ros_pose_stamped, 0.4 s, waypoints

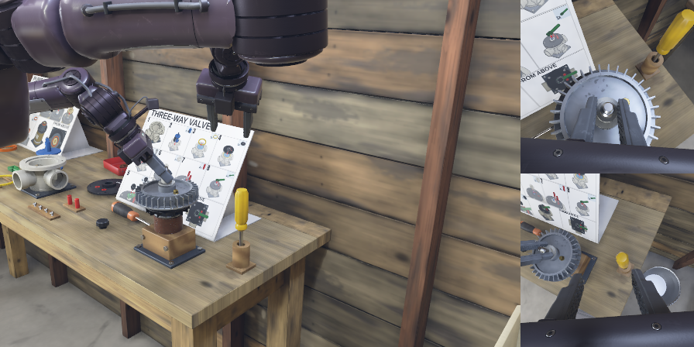R 461 -251 1146, 47 27 -84, 33 -94 -12, 56. L 495 -55 998, 44 -44 -78, -71 -70 0, 23. Base. Camera -314 -747 1373, 83 45 -33, 49 -87 3
right_pose: {position: {x: 0.4611, y: -0.2513, z: 1.1455}, orientation: {x: -0.948, y: -0.146, z: -0.262, w: 0.104}}
right_gripper: {position: 0.0556}
left_pose: {position: {x: 0.4954, y: -0.0547, z: 0.9977}, orientation: {x: 0.871, y: -0.363, z: 0.307, w: 0.127}}
left_gripper: {position: 0.0228}
base: {forward: 0.0000, left: 0.0000, turn_left: 0.000}

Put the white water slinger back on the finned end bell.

right_pose: {position: {x: 0.4605, y: -0.2509, z: 1.1457}, orientation: {x: -0.948, y: -0.146, z: -0.262, w: 0.104}}
left_pose: {position: {x: 0.4948, y: -0.0547, z: 0.9828}, orientation: {x: 0.871, y: -0.362, z: 0.307, w: 0.127}}
left_gripper: {position: 0.0000}
base: {forward: -0.0001, left: 0.0001, turn_left: 0.000}
